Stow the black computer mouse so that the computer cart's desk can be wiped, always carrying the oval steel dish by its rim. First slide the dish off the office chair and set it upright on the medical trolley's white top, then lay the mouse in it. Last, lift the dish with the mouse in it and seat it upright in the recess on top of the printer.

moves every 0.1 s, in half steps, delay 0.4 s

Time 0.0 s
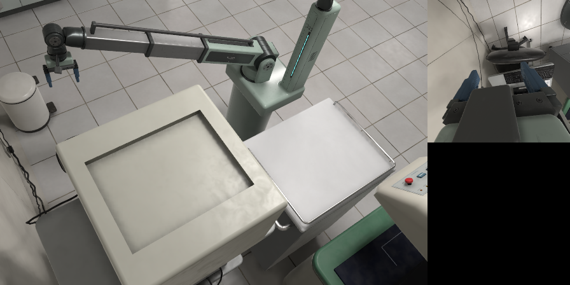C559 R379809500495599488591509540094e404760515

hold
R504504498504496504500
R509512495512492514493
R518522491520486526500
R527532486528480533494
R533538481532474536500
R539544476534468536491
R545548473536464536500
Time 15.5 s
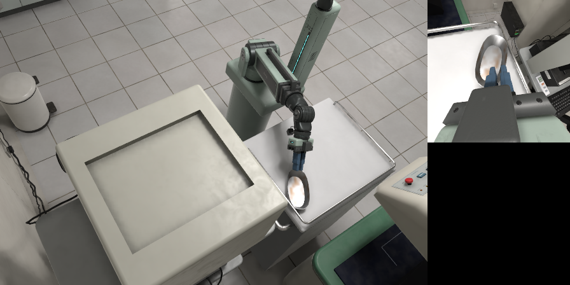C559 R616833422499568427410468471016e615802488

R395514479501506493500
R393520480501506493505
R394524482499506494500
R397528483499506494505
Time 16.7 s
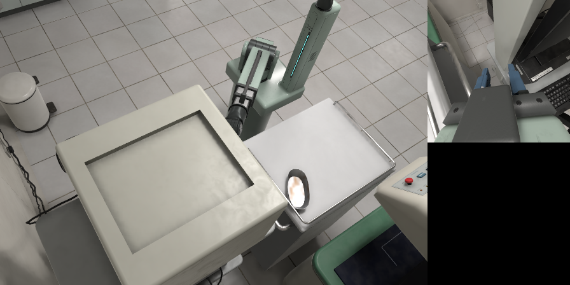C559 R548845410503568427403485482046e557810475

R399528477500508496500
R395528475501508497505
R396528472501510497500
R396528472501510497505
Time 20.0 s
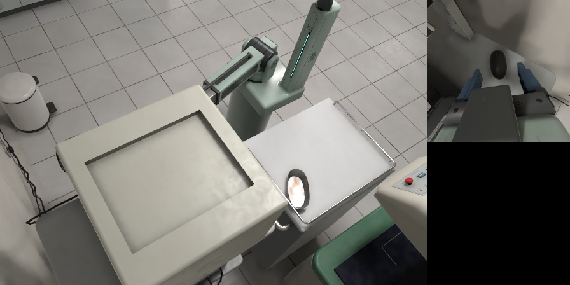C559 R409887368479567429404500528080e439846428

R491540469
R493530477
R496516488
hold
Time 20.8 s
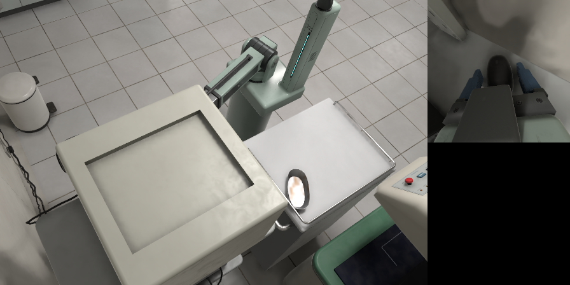C559 R406904355479567429404500529077e435863414

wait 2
R500500500500500500494
hold
R500500500500500500494
hold
R500500500500500500494
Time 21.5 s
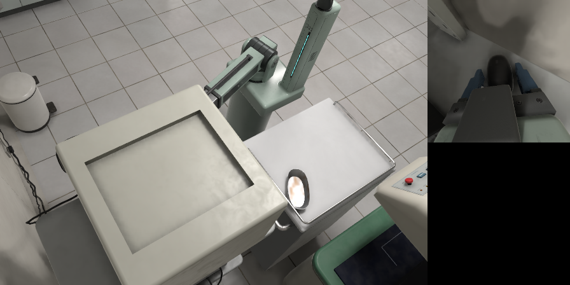C559 R406904355479567429404500529071e435863414

hold
hold
hold
R500500500500500500494
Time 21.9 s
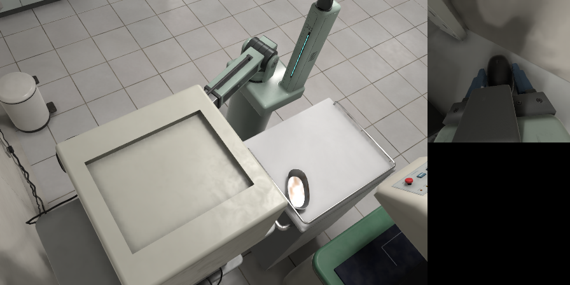C559 R406904355479567429404500529059e435863414

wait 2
R500478504
R503454510
R513436516
R525432523
R545430536
R563432544498498501500
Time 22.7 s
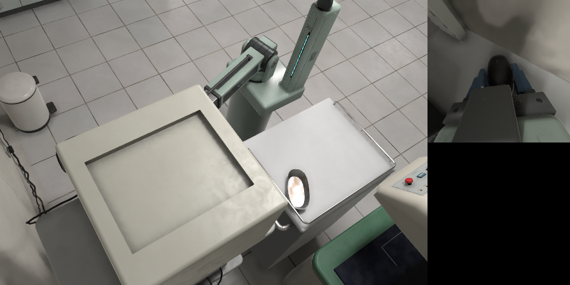C559 R406903355479567429404500529057e435861414

R575436550
R577436551
R578442548
R582446546499498498500
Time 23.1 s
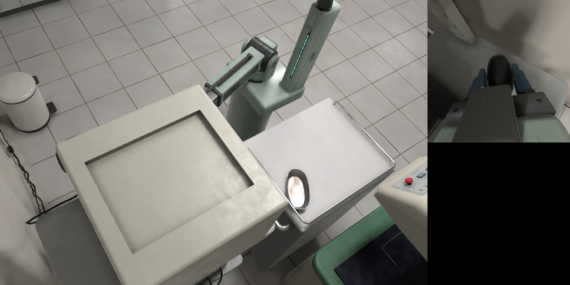C559 R412888360479567429404500529057e441848419

R588454545
R592460545500496500500
R594464544
R596468543
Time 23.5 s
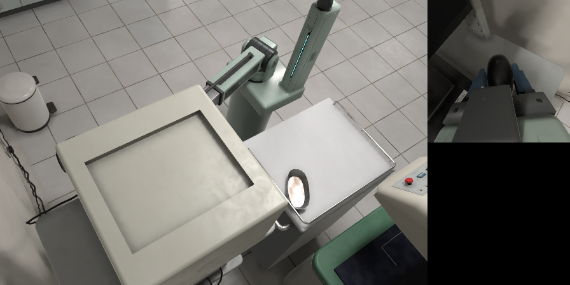C559 R428875371479567428404500528057e457836431

R597470545500498500500
R597470545500496500500
R595472541
R596472543502498499500
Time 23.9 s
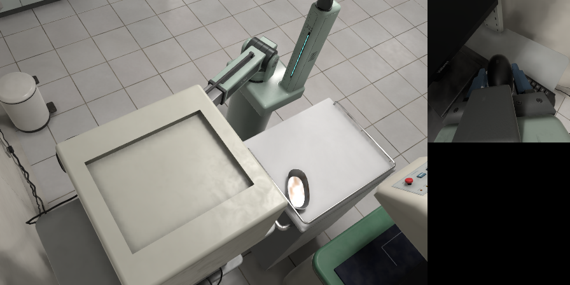C559 R447866381480567428403500526057e475828441

R597472545500496500500
R596472543
R596472543499498498500
R598472542501498497500
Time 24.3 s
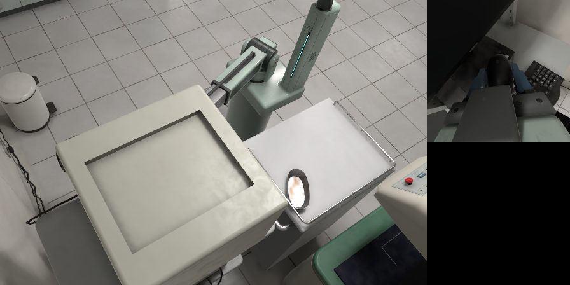C559 R468860390481567428403500525057e494823452

R596472543502496499500
R596472543
R596472543500498500500
R599472540500498500500
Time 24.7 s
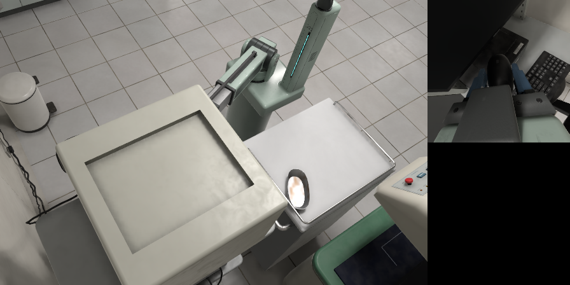C559 R490853400483567427403500523057e513818462

R598472533500496500500
R601472527500496500500
R603470522500496500500
R605470516500496500500
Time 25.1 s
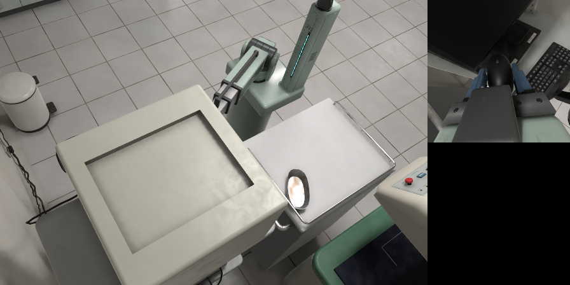C559 R511847409484567428402500521057e532813472

R604472510500496500500
R606472507499494498500
R605472503499494498500
R606472502
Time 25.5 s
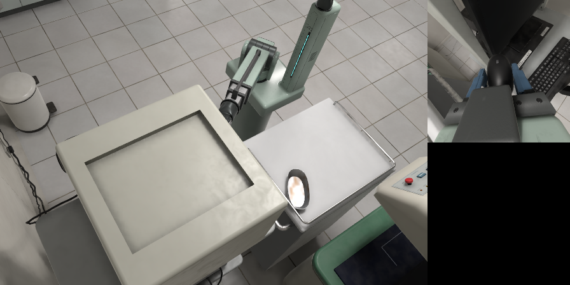C559 R533841416486567428402499519057e550808480

R606474502500496500500
R608476501500494500500
R608480501502494499500
R609482503502494499500
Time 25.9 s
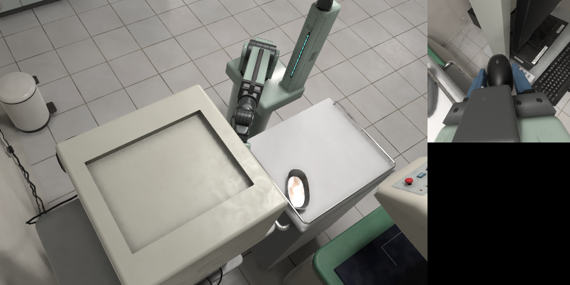C559 R555835417488567427401500516057e568803482

R610490505504496498500
R607496504504496498500
R610504505506494499500
R610510505508494498500
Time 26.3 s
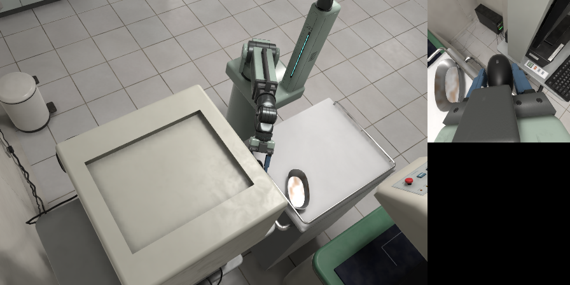C559 R579830418490568427401500513057e586799483

R601514505510496497500
R588516505513496498500
R560514503
R537510502506498499500
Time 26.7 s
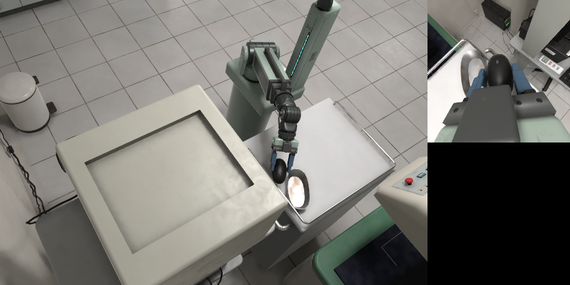C559 R602829419493570429400500510057e604797483

R519504502
R509502500
R503500501
hold
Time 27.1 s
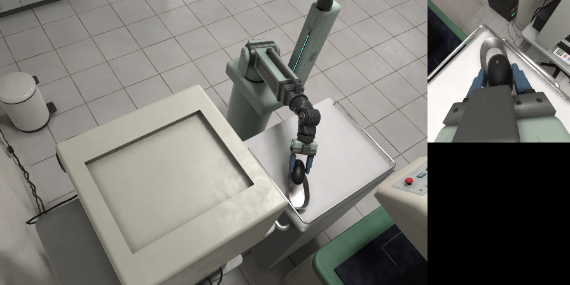C559 R621832419495575434400500507057e618797480

R500500500
hold
hold
hold
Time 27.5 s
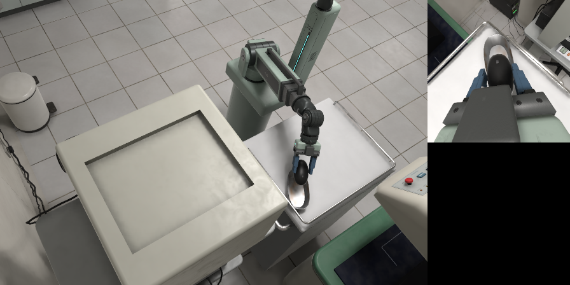C559 R624832420496576435400500507057e620797480

R501508484
R499520467500498500500
R497530450
R497538445
R498542456
R497540472
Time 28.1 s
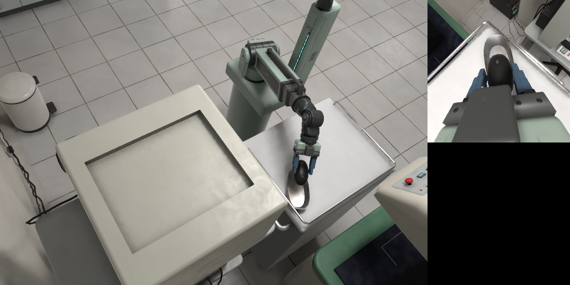C559 R623833419496576435400500507057e620798479

R498536483
R500530491
R499516498
R500506500
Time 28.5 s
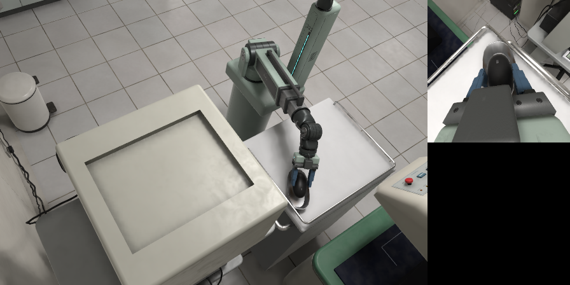C559 R623841408496576435400500506057e620804469

R500500500
hold
R500500500500498500510
R500500500500498500503
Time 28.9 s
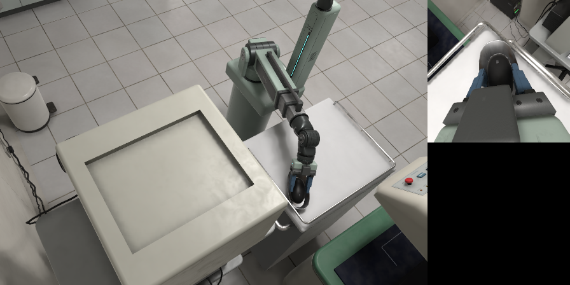C559 R623847406496576435400500506057e620809467

hold
hold
hold
hold
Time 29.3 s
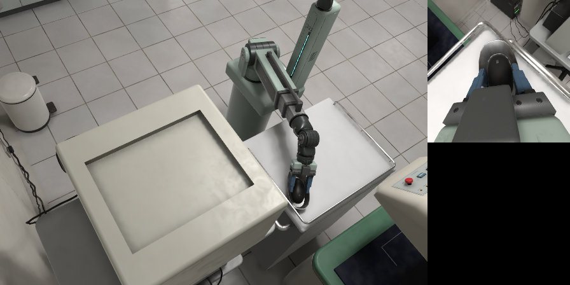C559 R623848405497576435400500505057e619809466

hold
hold
R500478500
R501456502500504500500
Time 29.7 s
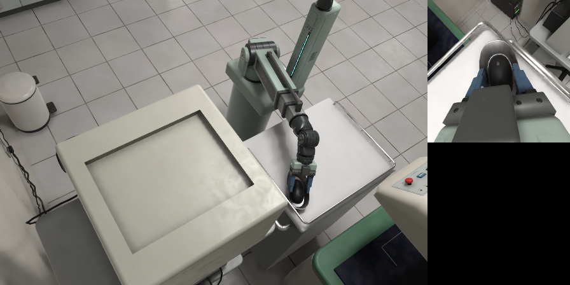C559 R623848405497576435400500505060e619809467

R500450509497516495500
R501456515493528490495
R498472523489540488500
R500490527487548487494
R499498530486552485500
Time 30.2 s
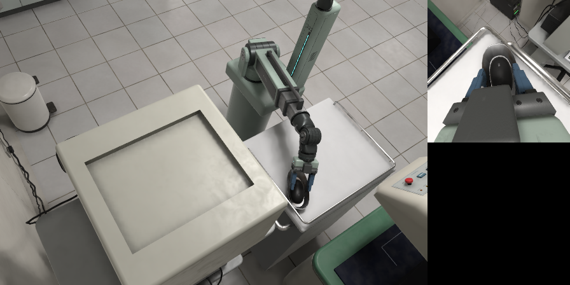C559 R623841406496576435400501508060e620805467

R500498531486552485500
R499498530487550484496
R500498531487552484500
R500500531486552485497
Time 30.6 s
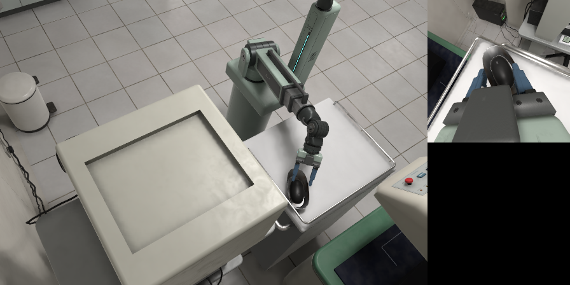C559 R623837411482571432408512538054e625802472

R499500534486552485494
R499498534486552482500
R499498534486552482497
R502500535486552485500
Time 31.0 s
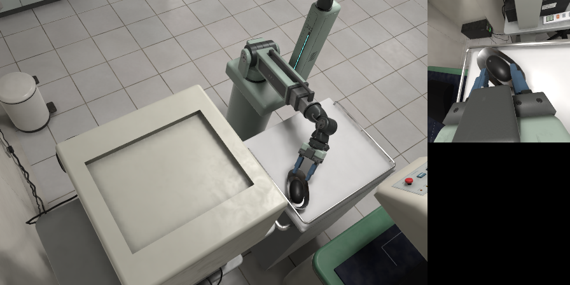C559 R623836418464568436431527567047e634803477

R502500535486550485500
R502500530488546486500
R500500527491540487500
R501500520493530490500
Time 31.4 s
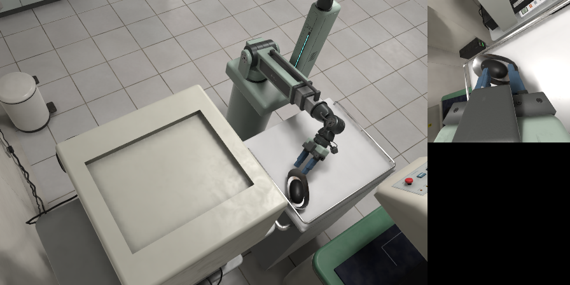C559 R623836425449567446465542584041e641804479

R502500513496518496497
R501502506497510499500
R502502504499504498500
R501500502499502498500
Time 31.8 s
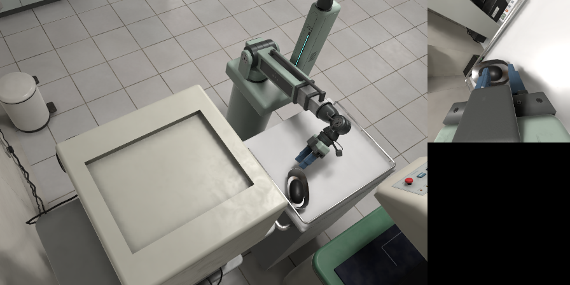C559 R623836432440568458498551586041e646803478

hold
hold
R499518494
R499538489
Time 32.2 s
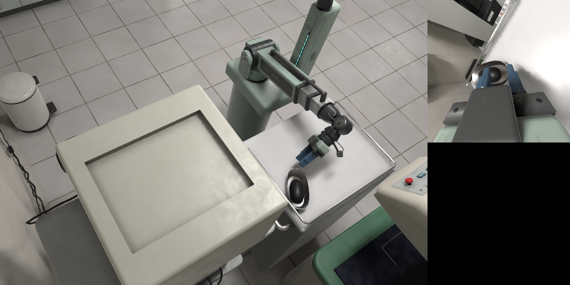C559 R623836433439569460504553585038e648803477

R500550487
R500554487
R500546487
R499536489
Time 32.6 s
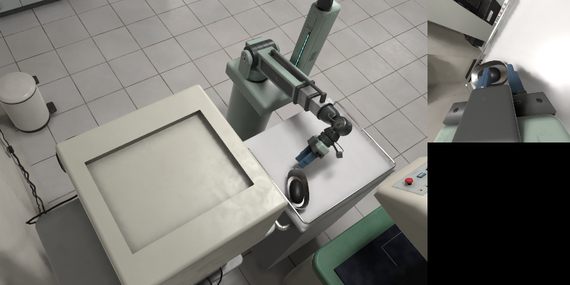C559 R623838432439568460505553585038e648804477

R500520496
hold
R500500500
R500498500500500500462
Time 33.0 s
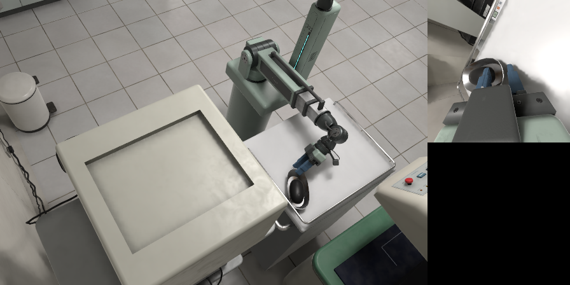C559 R623849429439568461505553585038e647813475

hold
R500500500
hold
hold
hold
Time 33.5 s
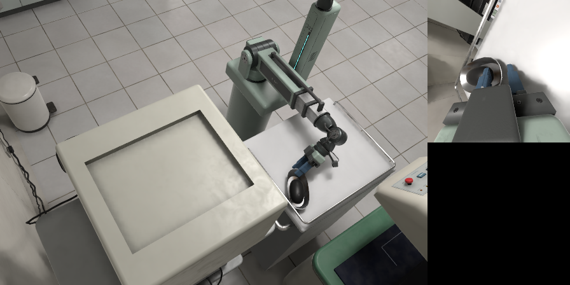C559 R623850429439568460505553585038e647815474

hold
hold
hold
R500500500500500500500
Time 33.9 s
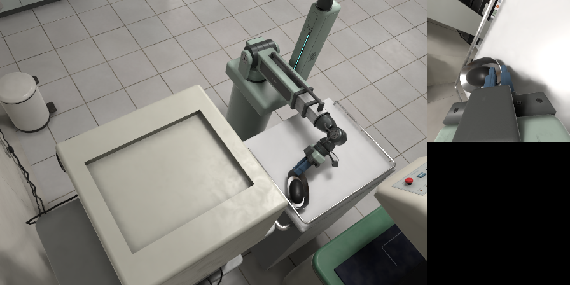C559 R623850429439568460505553585011e647815474

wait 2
R500480500
R500460500
R500442500
R500436500
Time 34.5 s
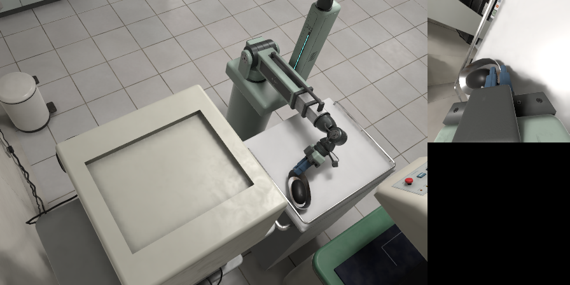C559 R623850429439569461505552585010e647815474

R500448500
R499464498
R500480500
R500490500
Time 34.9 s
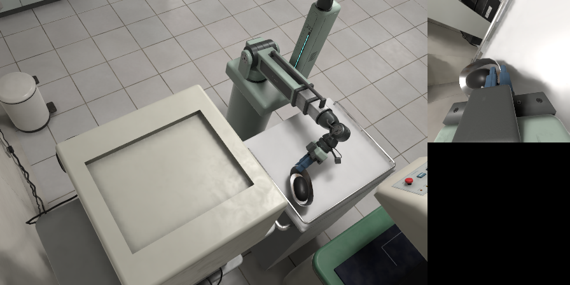C559 R623841429439569461505552585010e647809474

R500494500
hold
hold
hold
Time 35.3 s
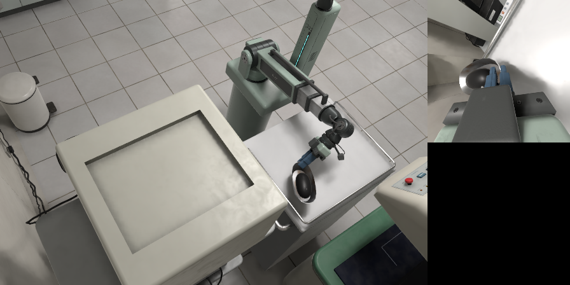C559 R623835429439569461505552585010e648802473

R492480493498496501500
R483458484498494501500
R472434476497492499500
R465418471498492501500
R461408468498492501500
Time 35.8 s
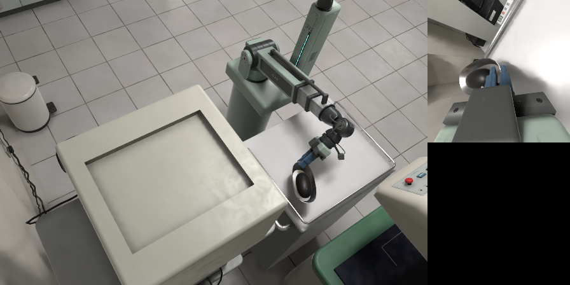C559 R623834429439569461505552585010e648801473

R461406464498490501500
R460406464498490501500
R460404464498492501500
R460402464498492501500
